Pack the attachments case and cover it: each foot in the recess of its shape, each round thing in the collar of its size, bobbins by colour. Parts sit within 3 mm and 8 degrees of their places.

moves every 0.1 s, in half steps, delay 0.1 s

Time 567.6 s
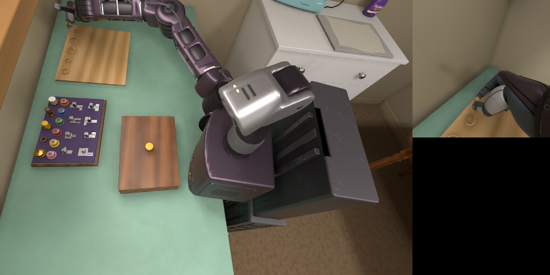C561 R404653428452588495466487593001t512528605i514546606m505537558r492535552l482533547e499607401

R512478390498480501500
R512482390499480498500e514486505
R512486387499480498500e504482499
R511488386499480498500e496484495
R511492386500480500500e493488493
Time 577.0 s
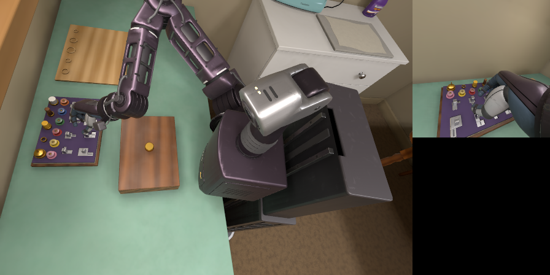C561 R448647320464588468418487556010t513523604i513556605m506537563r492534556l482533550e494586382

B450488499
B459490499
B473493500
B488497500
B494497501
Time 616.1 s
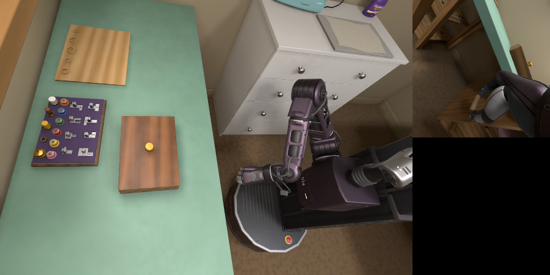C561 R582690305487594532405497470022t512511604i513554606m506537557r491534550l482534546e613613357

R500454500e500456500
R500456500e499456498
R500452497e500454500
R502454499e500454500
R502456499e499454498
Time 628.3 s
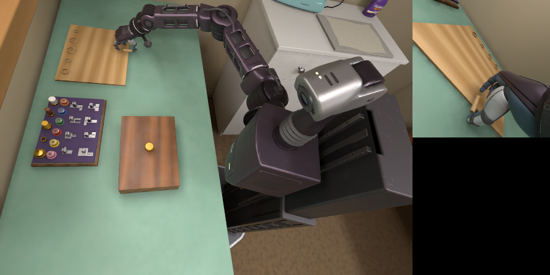C561 R454670428496598520401498487035t512506605i513570605m506536560r491534554l482534547e542609412

Ri500495501m499500501l500500501
Rl500500501
Rm500500501l500500501
Ri500498500l501500501
R502498499
R502486499i500498500l501500501
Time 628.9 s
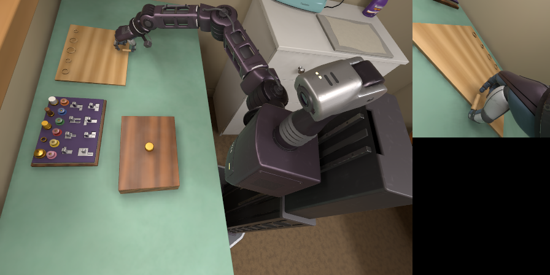C561 R454670428495598520401498487028t512512605i513567606m505537562r491534556l482534549e542609412

R502472499
R500460497
R502462496i500501500l500499501
R502474496
R500488497
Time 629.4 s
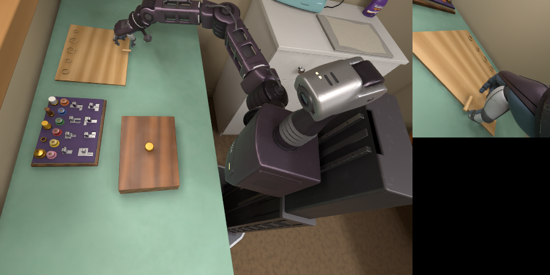C561 R454663428495598520401498487027t512512605i513566606m506537562r491534556l482533550e543606413

hold
hold
hold
R503496498494508499500t500512500i500488500
R504492499487516499500t500504500i500496500r500500499e499488498
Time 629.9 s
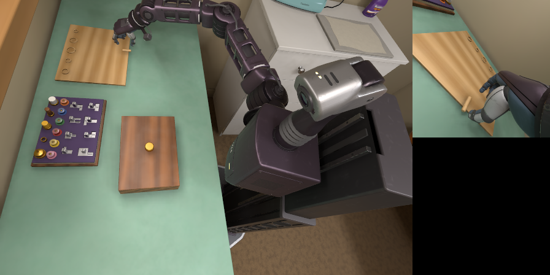C561 R454662428496598520401498488027t512512605i513566606m506537562r491534556l482533550e543606413

R504492502480528500500t501507499i501494499m500500498r500500497l501500498e499492498
R505492504476536500500t500504500i500495500m499500500r501500500l501500500e500496500
R508498504471544501500r500500501e508498501
R511498505468548504500t500503500m500500501l500500501
R512500503466550507500i500496499
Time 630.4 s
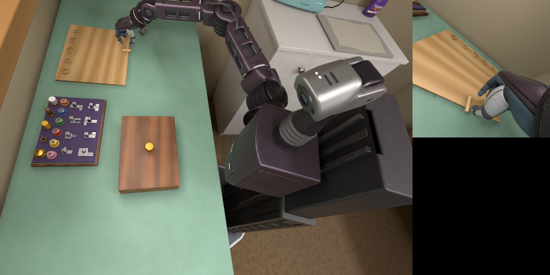C561 R455661428498600500401498517012t513522605i513556606m505536562r492534555l483533550e543604412

R512502503465550510500t500502500i500499500
R512504503468550514500
R511506502469550515500i500501500
R510508500471550518500
R510508500471550521500e534518513
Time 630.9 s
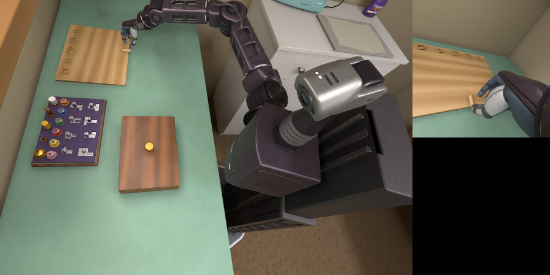C561 R457662429482595476418499557009t513524605i513555606m505537562r491534556l482533550e548605415

R510508500473550524500e537524513
R510508500477552526500e538526512
R508510497478552528500
R508512497480552530500
R508512497484550532500
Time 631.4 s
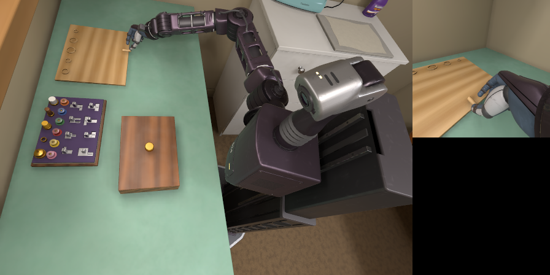C561 R458665429451582472450500587009t513524605i513555605m505537562r491534556l482533550e556610417

R508510497486550532500
R504508495491542529500
R502508496493534525500
R500512497496522515500
R500516497
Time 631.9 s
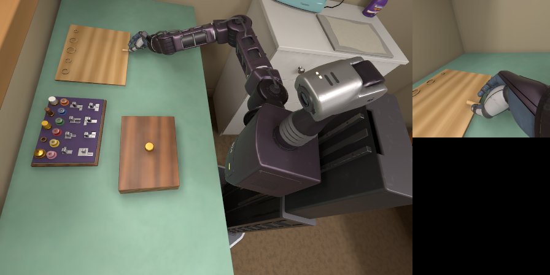C561 R459667429426566487483501599009t513524605i513555605m505537562r491534556l482533550e559616418

R500516497500502503500
R500512497
hold
hold
hold
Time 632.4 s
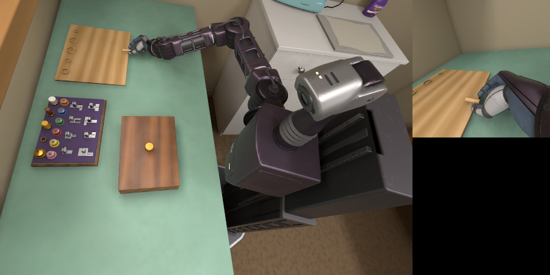C561 R459670429424564488486501599009t513524605i513555605m505537562r491534556l482533550e558618417

hold
hold
R502500499500502500500
R502502499502504499500
R500502497502504499500
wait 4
Rt500505500i500495500
hold
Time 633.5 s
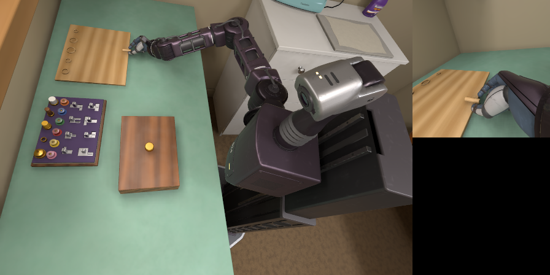C561 R459670429424565490488500599009t513524605i513555605m505537562r491534556l482533550e557618417

Rt500505500i500495500
Rt500505500i501494500
Rt500505500i501495500
R500500497t500501500
R500500497t500504498i500495498m500500499r500500499l500500499
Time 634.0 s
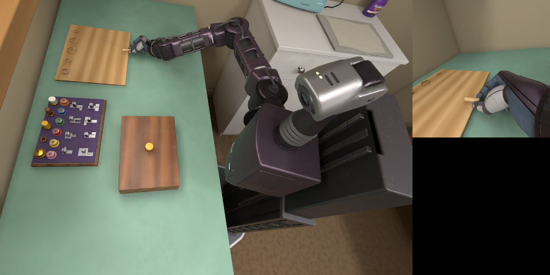C561 R459670429424565490488500599001t513529605i513549606m505537562r491534556l482533550e557618417

Rm500500498r500500498l500500498
Rt501508498i501494498m500500497
Rt501507499r500500498
Rm500500498r500500498l500501499
hold
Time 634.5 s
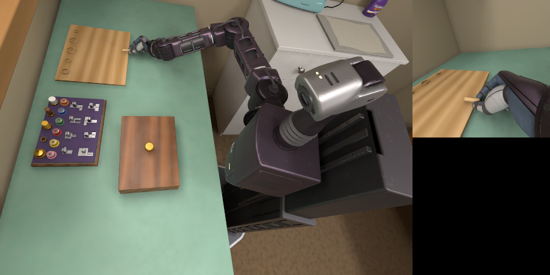C561 R459670429424565490488500599000t513530605i513548606m505537560r492534554l482533548e557618417

hold
hold
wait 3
R500496497
R500492497
R500488500
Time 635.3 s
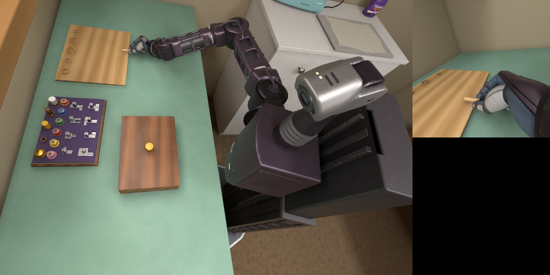C561 R459670429424565490488500599000t513530605i514548606m505537559r492534552l482534547e557618417

R500486500
R502486499
R500488497
hold
hold
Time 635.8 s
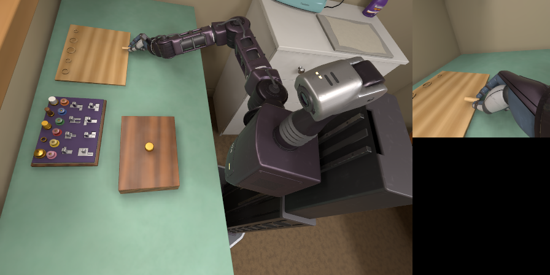C561 R459668429424565490488500599000t513530605i514548606m505537559r492534552l482534547e558618418

hold
hold
R500488493
R497476485500498497500
R488466469501492494500e490478500
R479464451503486488500e483474497
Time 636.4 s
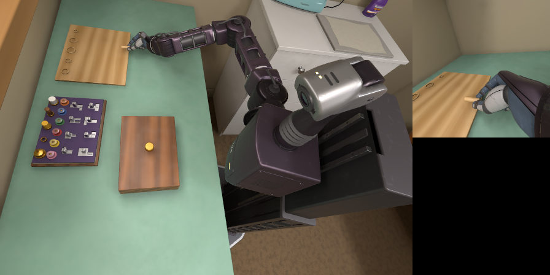C561 R458665427425565490487501599000t513530605i514548606m505537559r492534552l482534547e558617418

R475468442506478481500
R474474437505472476500
R473478438506470474500
R473482438508470474500
R473484438511470475500
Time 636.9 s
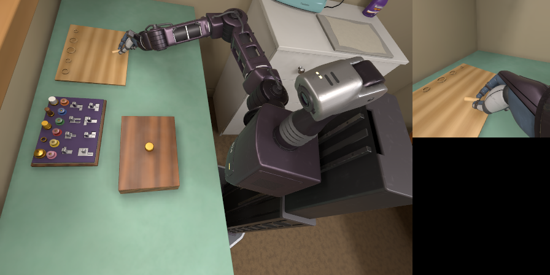C561 R452659413441578479467501594000t513530605i514548606m505537559r492534552l482534547e551611416

R473486436511470475500
R473488436512470476500
R473490436514470478500e448472473
R474488437516472478500
R473488436516470478500
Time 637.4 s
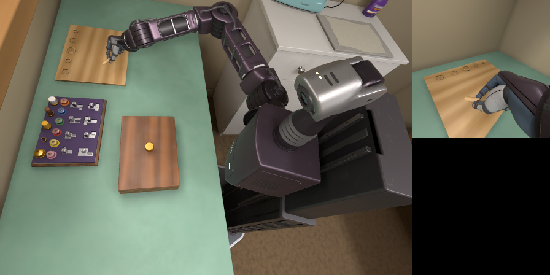C561 R446656397465591476444500583000t513530605i514548606m505537559r492534552l482534547e540606411

R473492433516470478500
R472492434518470480500
R473492433521470482500
R475492434521472482500
R475494432521472485500e448482449
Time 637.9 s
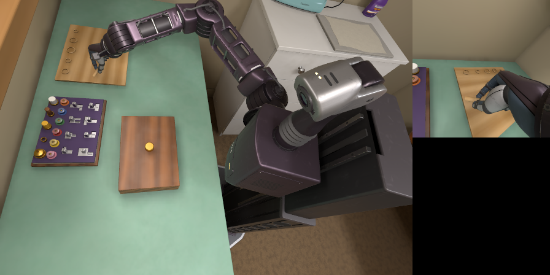C561 R440655381487598485424500565000t513530605i514548606m505537559r492534552l482534547e526601401

R475496432521470485500e451482446
R475496432522470486500
R475496434525470487500
R475496432525470490500
R475496432525472490500
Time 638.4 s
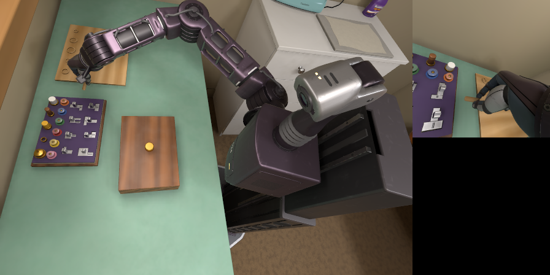C561 R433654365502600504410500544000t513530605i514548606m505537559r492534552l482534547e514597388

R477498430526472491500
R477498430527470493500
R478500432528470494500e468496432
R478500432526470496500e472496431
R477500430526470496500
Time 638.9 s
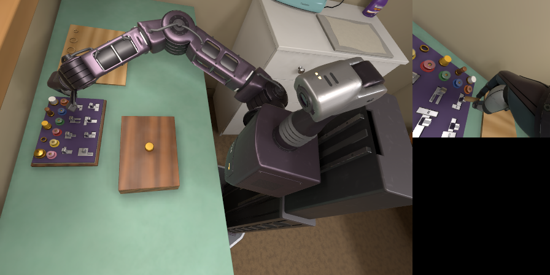C561 R427654350505596527402500520000t513530605i514548606m505537559r492534552l482534547e504597372

R478502432528470497500
R478502432527470500500
R479502431526470501500
R479502431527470503500
R481504432528472504500
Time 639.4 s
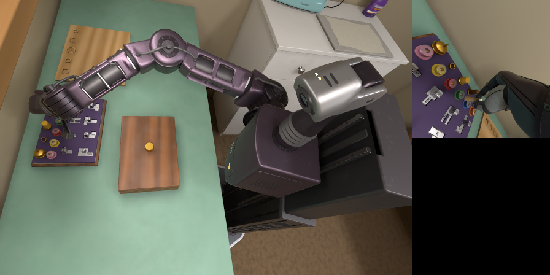C561 R421654334497587549400500494000t513530605i514548606m505537559r492534552l482534547e499599355

R478506429526472506500e490534438
R478508429521476505500e492546441
R481512440515482504500e494546445
R485514452510490503500e500542448
R492512471e500530466
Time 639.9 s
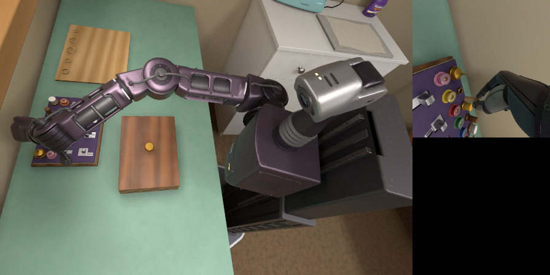C561 R415656318484577562403500474000t513530605i514548606m505537559r492534552l482534547e497607339

R496512488e502520486
Re500510497
hold
hold
R503498500
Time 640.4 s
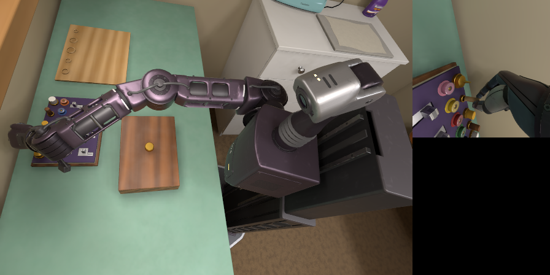C561 R414658315483576563404500474000t513530605i514548606m505537559r492534552l482534547e497612335

hold
hold
hold
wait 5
R506500501500500507500
R506502501499500513500
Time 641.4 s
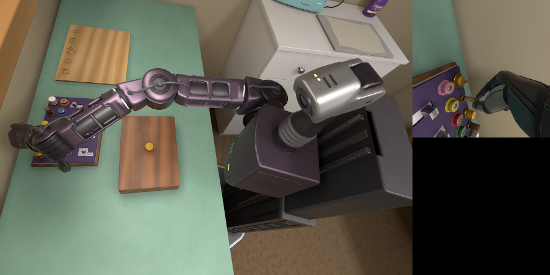C561 R414658316482576563404499474000t513530605i514548606m505537559r492534552l482534547e497612335

R506502501501500512500e498510521
R503502500
R502504499
R502504499
R502502499
